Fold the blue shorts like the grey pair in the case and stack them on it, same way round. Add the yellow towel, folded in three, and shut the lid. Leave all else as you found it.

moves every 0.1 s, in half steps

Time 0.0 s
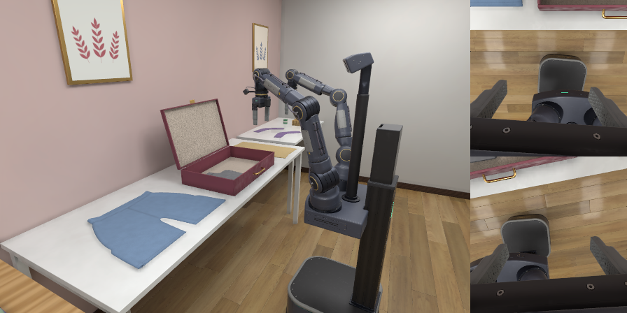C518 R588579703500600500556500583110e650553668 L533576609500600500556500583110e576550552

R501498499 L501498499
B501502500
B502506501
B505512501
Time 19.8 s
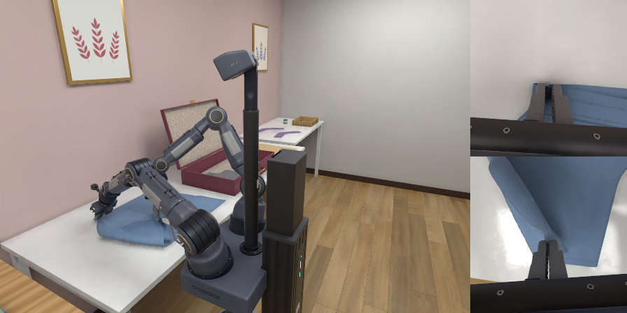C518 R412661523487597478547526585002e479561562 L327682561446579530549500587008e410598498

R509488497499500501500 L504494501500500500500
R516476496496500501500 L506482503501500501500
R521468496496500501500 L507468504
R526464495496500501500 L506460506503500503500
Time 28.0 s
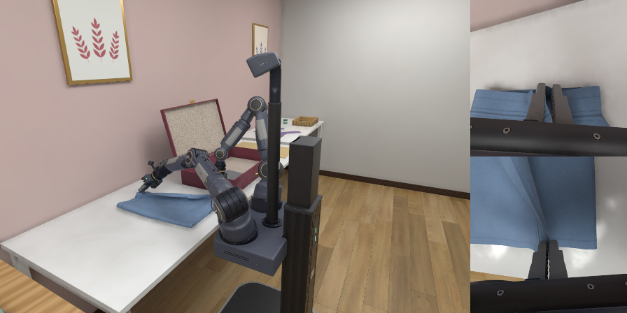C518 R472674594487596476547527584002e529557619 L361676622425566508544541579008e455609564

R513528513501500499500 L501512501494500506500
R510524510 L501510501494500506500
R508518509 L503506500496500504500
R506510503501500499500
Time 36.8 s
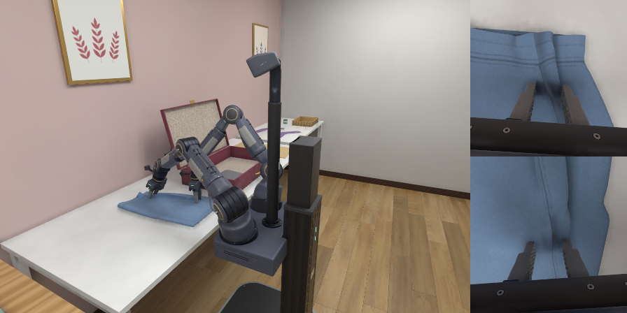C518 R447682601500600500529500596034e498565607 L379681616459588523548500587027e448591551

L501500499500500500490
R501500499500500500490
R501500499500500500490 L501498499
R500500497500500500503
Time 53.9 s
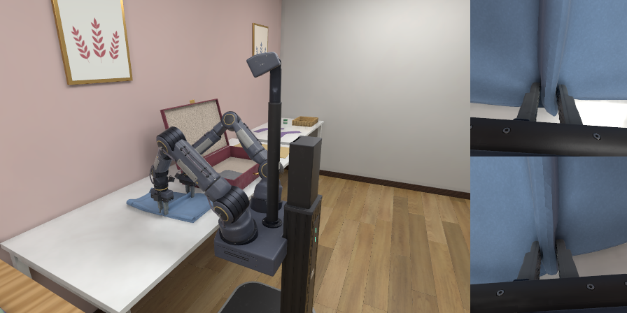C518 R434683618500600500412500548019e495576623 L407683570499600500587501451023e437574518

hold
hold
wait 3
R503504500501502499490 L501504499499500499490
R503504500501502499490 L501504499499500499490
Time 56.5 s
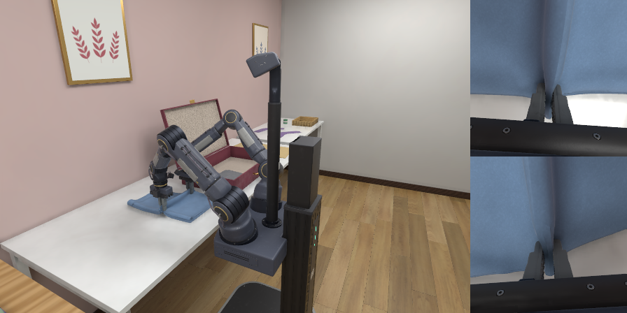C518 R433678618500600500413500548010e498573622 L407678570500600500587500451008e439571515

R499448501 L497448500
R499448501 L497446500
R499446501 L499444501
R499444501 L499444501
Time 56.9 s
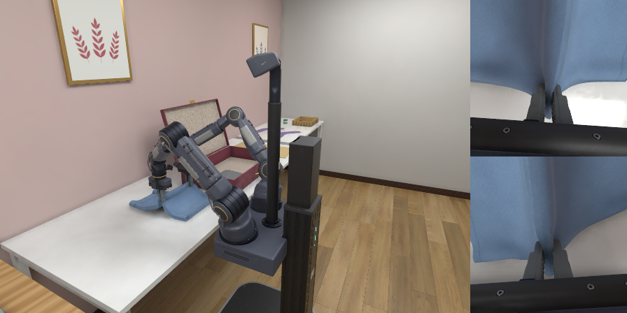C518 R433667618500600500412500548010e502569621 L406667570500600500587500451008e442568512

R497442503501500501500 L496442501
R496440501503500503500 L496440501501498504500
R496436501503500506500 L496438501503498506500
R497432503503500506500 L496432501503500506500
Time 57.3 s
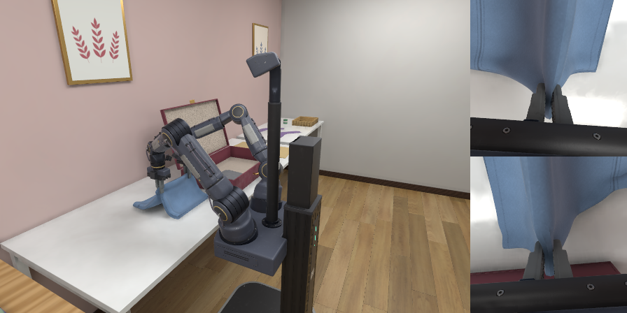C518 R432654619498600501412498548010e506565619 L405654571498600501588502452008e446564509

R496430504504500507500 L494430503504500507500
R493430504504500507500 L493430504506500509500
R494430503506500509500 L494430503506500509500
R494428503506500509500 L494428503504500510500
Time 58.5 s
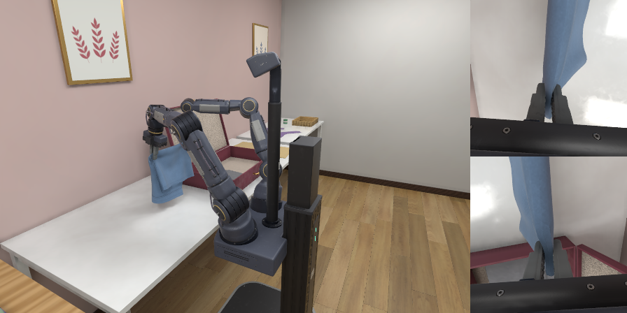C518 R427610622479597511415476547010e518557613 L400611574479597512585524453008e457556502

R491432506507500513500 L493430504507500513500
R493436504505500511500 L493436504505500511500
R496444504507500510500 L493444504507500510500
R496454504506500509500 L494454503506500509500
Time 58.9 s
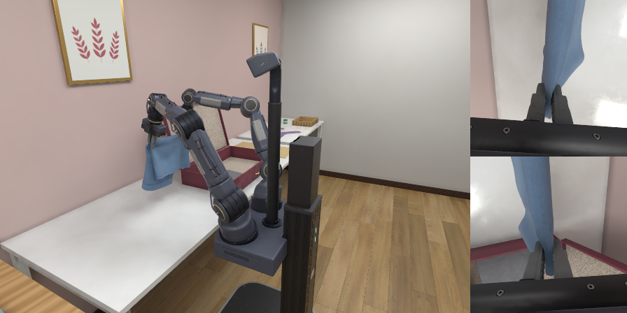C518 R424595623470594517418466545010e519556611 L398595575471594517582534454008e459555501

R497464503504502507500 L496464501504500507500
R500480500 L500480500
L501492499
hold
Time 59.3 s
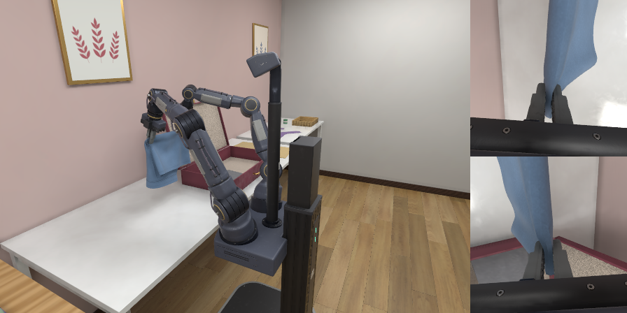C518 R424591623467593518419463545010e519556610 L397591575468593518581537455008e459555501

hold
hold
hold
hold
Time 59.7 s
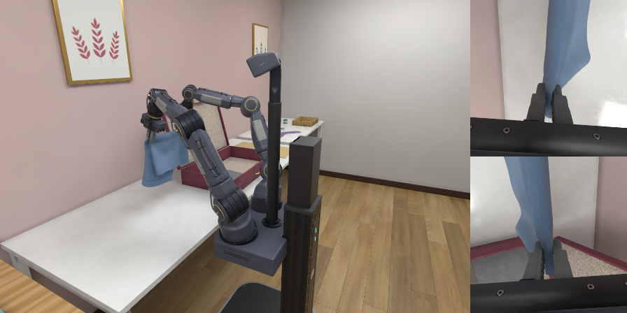C518 R424591623467593518419463545010e519556610 L397591575468593518581537455008e459555502

hold
hold
hold
hold
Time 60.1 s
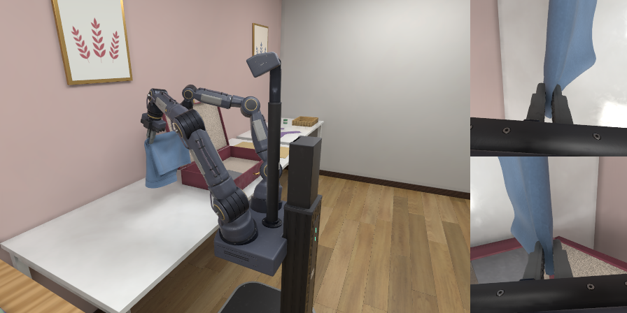C518 R424591623467593518419463545010e519556610 L397591575468593518581537455008e459555501

L503498500
hold
hold
hold
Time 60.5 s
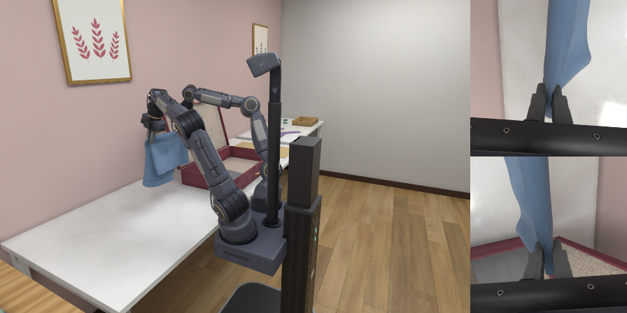C518 R424591623467593518419463545010e519556610 L397591575468593518581537455008e459555502

hold
hold
hold
hold
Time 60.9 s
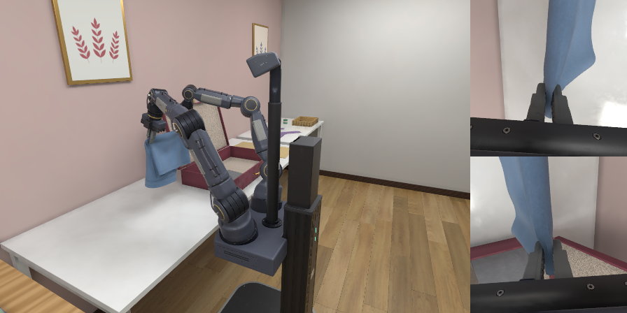C518 R424591623467593518419463545010e519556610 L397591575468593518581537455008e459555502

hold
hold
hold
hold
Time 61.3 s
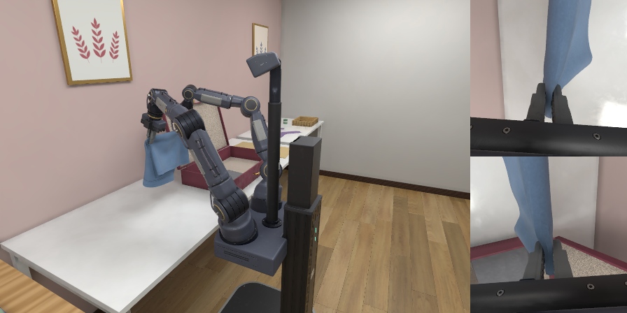C518 R424591623467593518419463545010e519556610 L397591575468593518581537455008e459555502

B500499500
B500493500
B500484500
R504498504 B500475500
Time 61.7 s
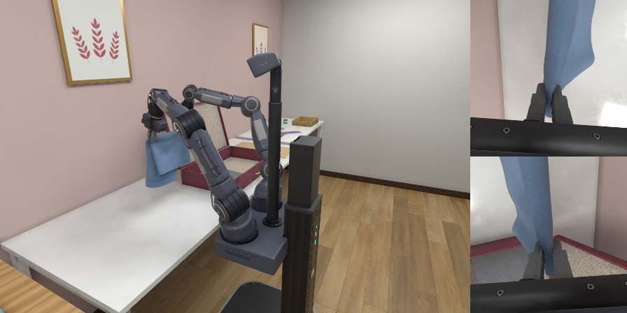C518 R425591625468593519419463545010e521556613 L398591577468593518581537455008e461555504

B500465500
B500456500
B500450500
B500444499
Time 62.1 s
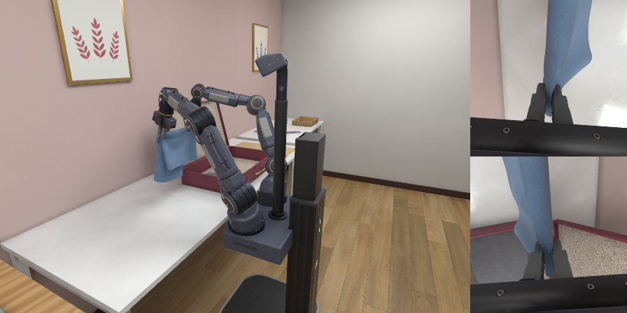C518 R433591639468593518419463545010e529556629 L406591591468593518581537455008e469555520

B500438500
B500434500
B500431500
B500431499
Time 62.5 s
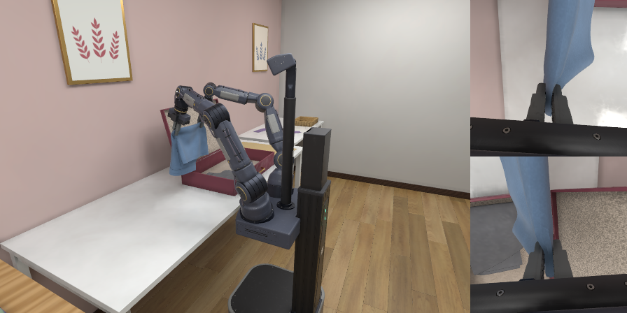C518 R448591666467593518419463545010e543556653 L421591618468593518581537455008e483555544

B500431499
B500433500
B500436500
B500441500
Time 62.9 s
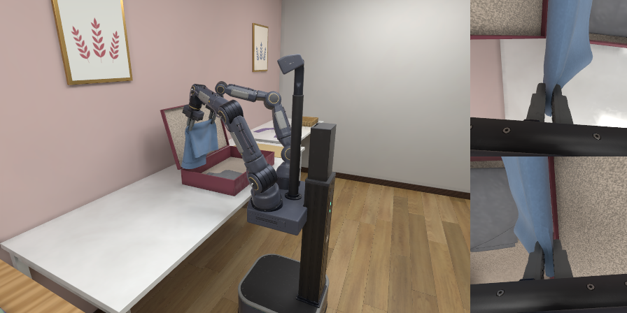C518 R462591692467593518419463546010e557556678 L435591644468593518581537454008e497555569

B500447500
B500457500
B500463500
L501498496501500501500 B500473500
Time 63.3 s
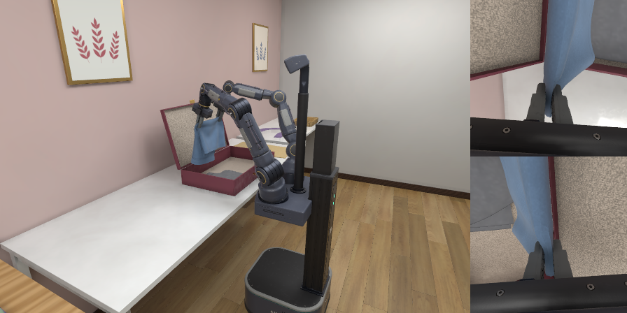C518 R471591708467593518419463545010e567556695 L444591660468593518581537454008e506555587

L500498494 B500483500
B500492500
hold
hold
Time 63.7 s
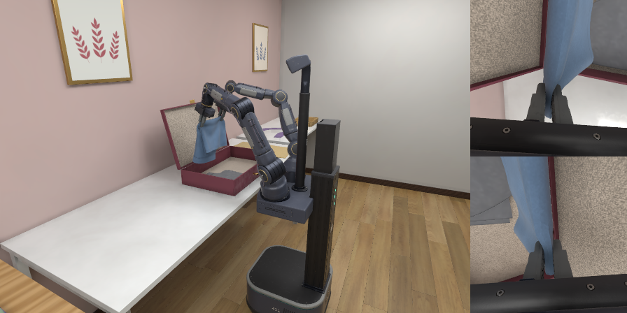C518 R474591713467593518419463545010e569556700 L447591665468593518581537455008e509555590

hold
hold
hold
hold
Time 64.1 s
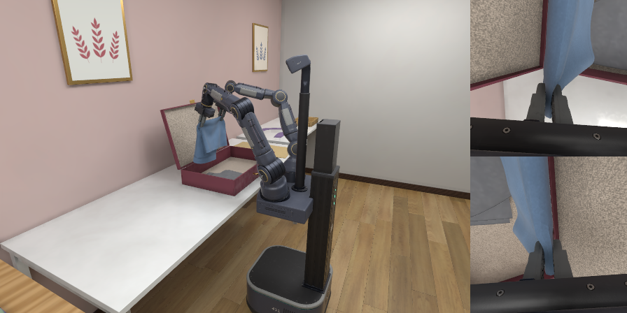C518 R474591713467593518419463545010e569556700 L447591665468593519581537455008e509555590

hold
hold
hold
hold
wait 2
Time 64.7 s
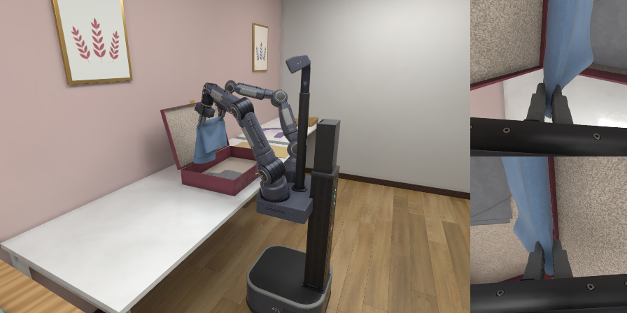C518 R474591713467593518419463545010e569556699 L447591665468593519581537455008e509555590

hold
hold
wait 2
R496512501 L494512503
R490526504500502500500 L486526505
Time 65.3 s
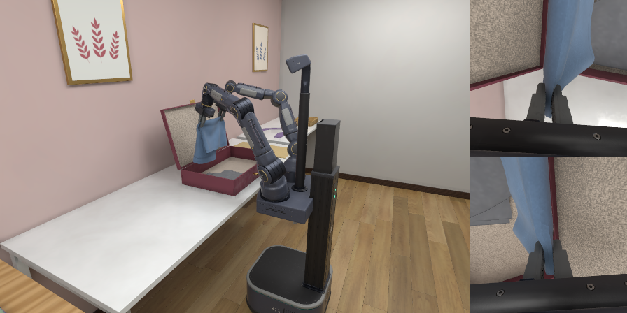C518 R473592713467593518419462545010e569556700 L446592665467593519581537455008e509555591

R484538507 L479538510499502501500
R483544508499502501500 L477544511499504501500
R483548508 L477548511
R484548507499502501500 L479548510500502503500
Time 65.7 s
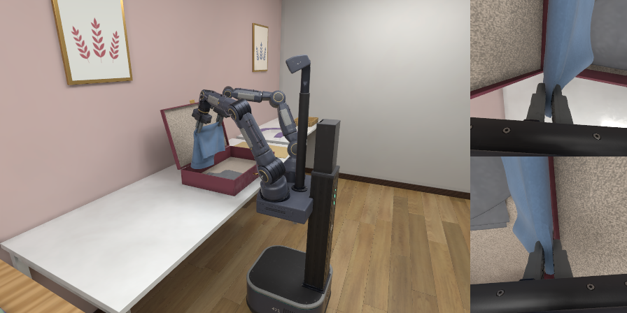C518 R470600715468593518420463547010e566557701 L442600667468593518580537453008e505557593

R487548504 L482548507
R493550501 L487550504
R500548500 L496548501
R504544499 L504544499
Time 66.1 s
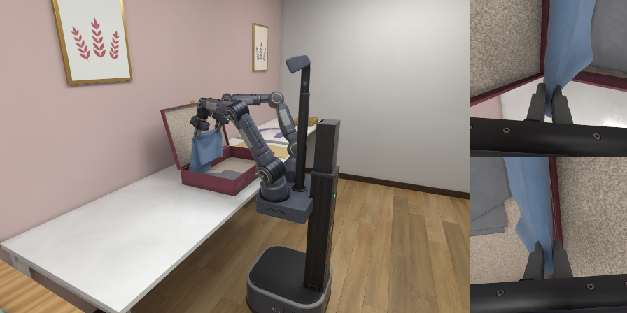C518 R467613715468593518420463548010e565558702 L438613669467593518579538452008e503558594

R506542497 L507542496
R507542496 L507542496
R510542496 L509542494
R511542495500502500500 L510542493
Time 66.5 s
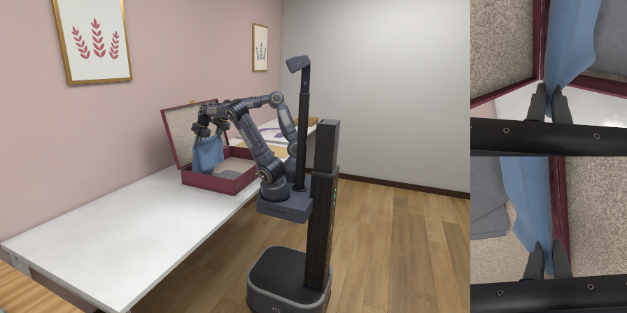C518 R468622715467593518420463548010e565558703 L439622668467593518579538452008e503558593

R516542493 L514542492500500500500
R519542490499500499500 L516540490499500499500
R520538489 L520538489
R521536488499500499500 L521538488500500497500
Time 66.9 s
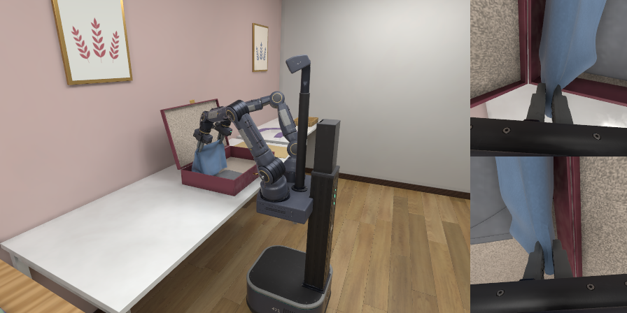C518 R471632713468593518420464548010e566558703 L443632666468593518580537452008e503558592

R527536485 L526536483
R530536482500500497500 L530536482499500499500
R536536479499500496500 L536536479497500497500
R538534479 L538534479
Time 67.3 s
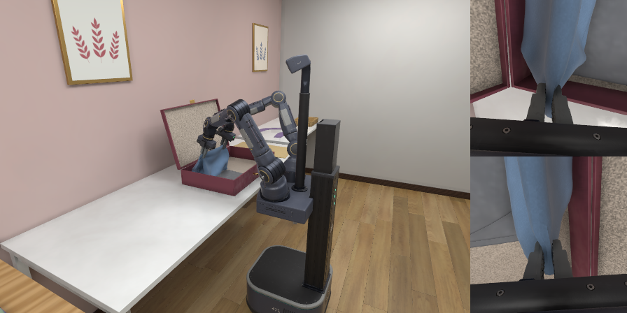C518 R477640710470594517420465549010e568557703 L449640663470594517581535452008e504557590

R534528481497500497500 L534526481500502497500
R529520483 L527520485499502499500
R516510490 L516512490499500499500
hold
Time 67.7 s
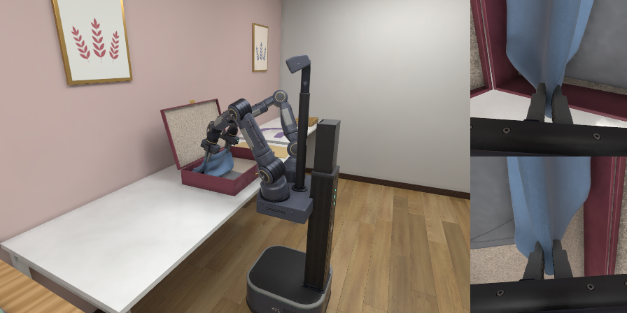C518 R483645707471594516419467549010e571556703 L454645660471594516581533451008e506556588

hold
hold
hold
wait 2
R514498492499500499500 L514498492499500499500
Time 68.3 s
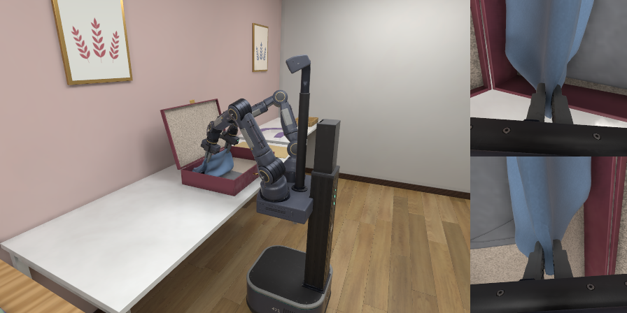C518 R483645707471595516419467549010e571556703 L454645660471595516581533451008e506556588

R530498485 L529498483
R541496477499500499500 L540496478
R544494474500500497500 L544496474499500499500
R544496474499500496500 L544496474499500496500
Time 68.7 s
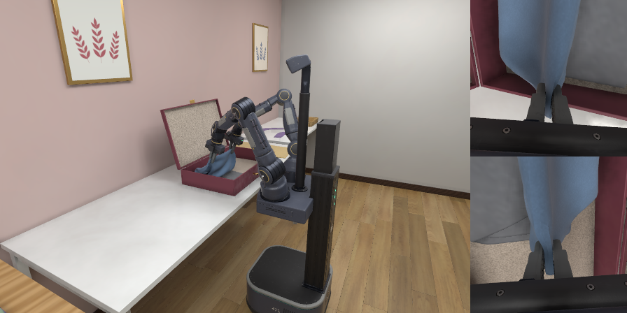C518 R490645703473595515419469549010e576554701 L462645656472595515581531451008e510554584

R546498475 L544498474499500496500
R544500477496500496500 L544500477497500497500
R540504478497500494500 L540504478496500496500
R537510481497500494500 L536510479497500494500
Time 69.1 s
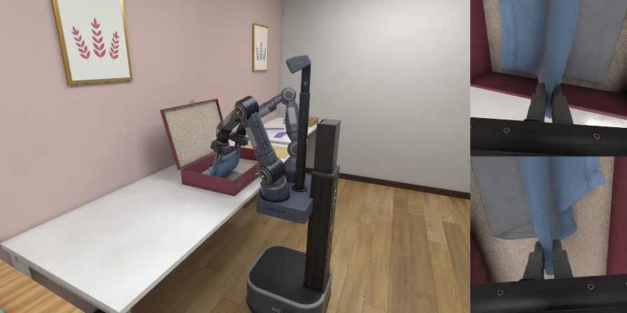C518 R500645697476596513418473550010e582553700 L471645650476596513582527450008e514552579

R536514479497500494500 L536516479497500494500
R534518481497500494500 L534518481497500494500
R530522482496500493500 L530520482496500493500
R526528486496500493500 L526528486496500493500
